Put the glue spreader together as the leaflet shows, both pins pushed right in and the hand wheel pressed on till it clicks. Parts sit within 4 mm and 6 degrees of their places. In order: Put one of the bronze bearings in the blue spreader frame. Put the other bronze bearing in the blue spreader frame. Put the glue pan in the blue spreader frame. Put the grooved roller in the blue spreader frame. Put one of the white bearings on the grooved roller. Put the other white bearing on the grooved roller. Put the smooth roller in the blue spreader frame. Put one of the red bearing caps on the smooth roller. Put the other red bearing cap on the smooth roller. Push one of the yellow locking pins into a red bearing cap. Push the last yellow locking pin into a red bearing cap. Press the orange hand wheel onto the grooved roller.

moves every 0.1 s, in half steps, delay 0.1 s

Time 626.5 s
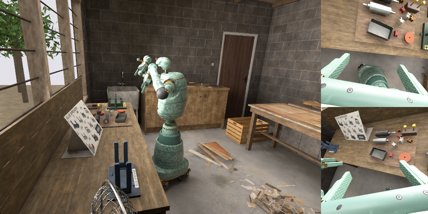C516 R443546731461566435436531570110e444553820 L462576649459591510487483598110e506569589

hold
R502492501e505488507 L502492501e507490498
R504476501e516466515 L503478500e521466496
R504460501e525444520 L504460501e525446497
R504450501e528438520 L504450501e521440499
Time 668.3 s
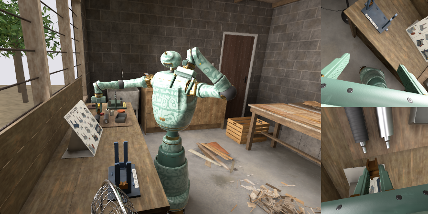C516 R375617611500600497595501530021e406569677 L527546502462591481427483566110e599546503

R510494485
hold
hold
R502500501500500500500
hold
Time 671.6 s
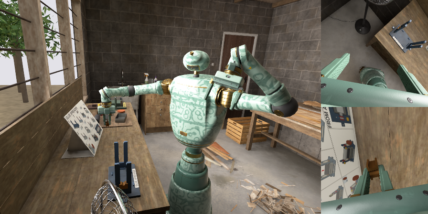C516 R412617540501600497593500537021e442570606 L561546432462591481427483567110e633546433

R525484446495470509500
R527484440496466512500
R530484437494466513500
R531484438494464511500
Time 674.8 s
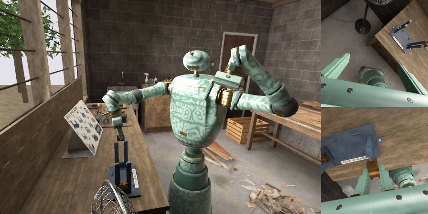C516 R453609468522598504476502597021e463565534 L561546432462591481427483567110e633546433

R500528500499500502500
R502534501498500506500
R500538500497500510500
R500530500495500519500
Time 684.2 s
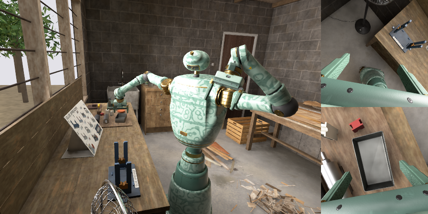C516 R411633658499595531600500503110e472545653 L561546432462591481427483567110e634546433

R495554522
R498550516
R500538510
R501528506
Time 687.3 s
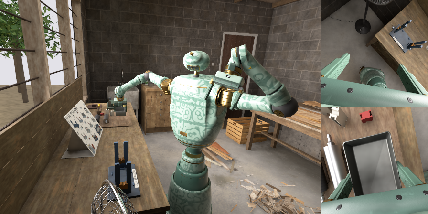C516 R411626645490596527595501530090e476542655 L561546432462591481427484567110e633546433

R507492411494462501500
R505492410494460501500
R506492413496460499500
R509492412496462499500
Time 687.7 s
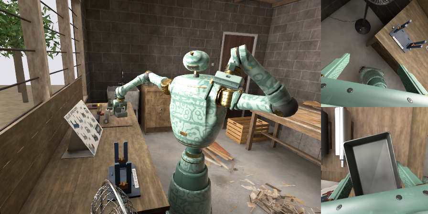C516 R413625629484596522585503553090e476543655 L561546432462591481427484567110e633546433

R510490413496462499500
R513492413496462499500
R516492413496462499500
R520492414496462499500
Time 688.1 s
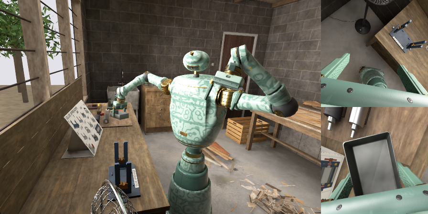C516 R416623609479597513565504576090e471545652 L561546432462591481427483567110e633546433

R524490415496462499500
R527490414497462498500
R529490416497462498500
R530490417497460495500
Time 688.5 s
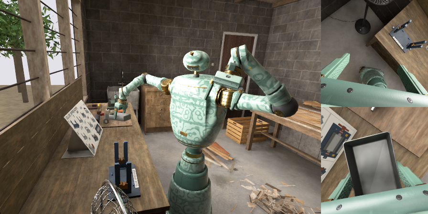C516 R421621591477597505542505591090e467548649 L561546432462591481427483567110e633546433

R535492418497460495500
R539492419497462495500
R541490420497464495500
R545490421498462493500
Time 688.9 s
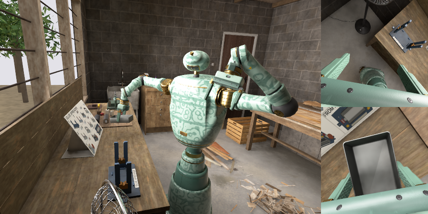C516 R429620574481598498515505599090e460553643 L561546432462591481427483567110e633546433

R547490422498462493500
R549492422498462493500
R551492423498462493500
R554490423499462492500e461522443
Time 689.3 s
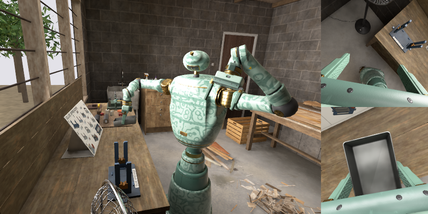C516 R438619560486599493491506599090e455558637 L561546432462591481427484567110e633546433

R555490424499462492500e463522437
R553490424499462494500e465526431
R554492426499462492500e468526428
R552490429499464492500
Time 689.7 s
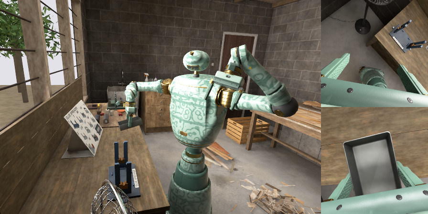C516 R451617543495599489461508592090e446564620 L561546432462591481427483567110e633546433

R549490432499466494500
R541492446498472496500
R530494462498480496500
R515496481
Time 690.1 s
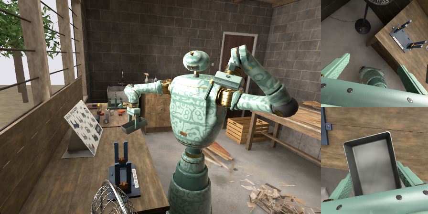C516 R459615531501599489444510582090e442567607 L561546432462591481427483567110e633546433

hold
R500498500500500500500
hold
B501500501
B504498507
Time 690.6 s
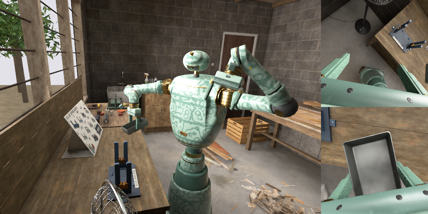C516 R460615530502599488443510581090e441568606 L561546432462591481427483567110e633546433

B510495519
R499500502 B517491531
B522488539
B524487542
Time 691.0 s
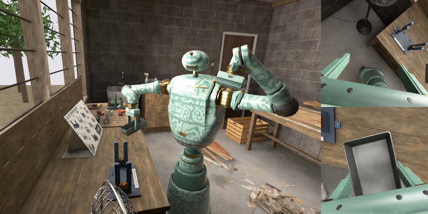C516 R457615522502599488438510578090e432568594 L564546430463591479423483562110e636546436

B523488541
B518491534
B512494523
hold
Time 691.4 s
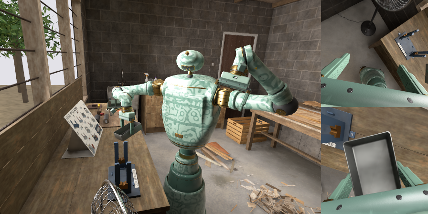C516 R451616506504599489430510570090e420568577 L568546427466591475417483553110e640546440

hold
hold
R502498501
hold
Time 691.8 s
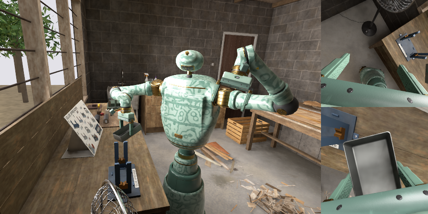C516 R451615506504599489429510570090e420568577 L569546427466591475417483553110e640546440

hold
hold
R503496500
R516484490498494503500
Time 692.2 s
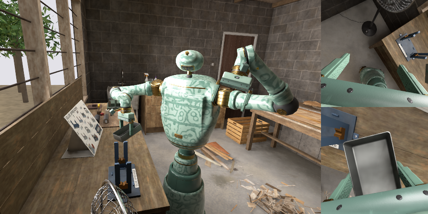C516 R451615505504599489429510570090e420568576 L569546427466591475417483553110e640546440

R531470477495486503500
R551456461491478505500
R563448450489472507500
R569446442488468508500
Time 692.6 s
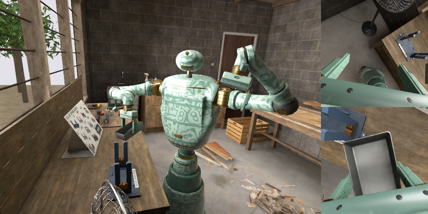C516 R459609500502599485421511561090e420566566 L569546427466591475417484553110e640546440

R568454437488466508500
R564466433488466508500
R558476434488466508500
R552488431489464507500
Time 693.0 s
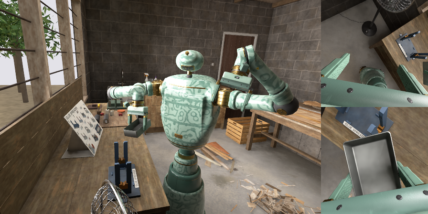C516 R473601487500597477409510539090e424563547 L569546427466591475417484553110e640546440

R547500428489464507500
R541514426492464507500
R534524425492462507500
R530538424493462505500e543562452
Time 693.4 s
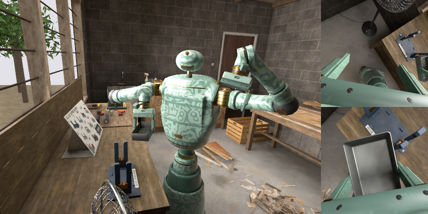C516 R482602472502596472401506513090e432569533 L569546427466591475417484553110e640546440

R523548423493464505500
R516558426496466505500
R510562429496466505500
R507554447498474503500
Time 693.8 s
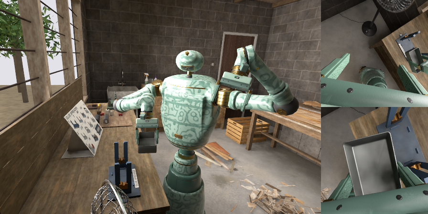C516 R487612455507595470401503487090e442582525 L569546427466591475417484553110e639546440

R501540463497482500500
R498522483
R497508495499498502500
hold
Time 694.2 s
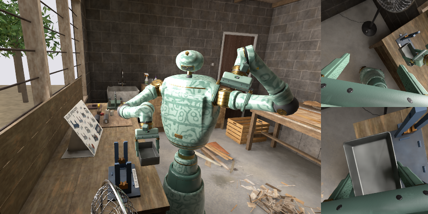C516 R488619449510595469403502476090e445586524 L569546427466591475417483553110e639546440

R499500502
hold
hold
hold
